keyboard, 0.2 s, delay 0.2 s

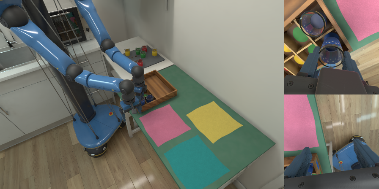R -112 759 580, 0 100 0, -86 0 -51, 94. L -66 811 765, 0 100 0, -27 0 -96, 53. Base. Camera 920, -5 71 70, 100 7 0

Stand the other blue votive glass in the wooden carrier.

L> f9 x5
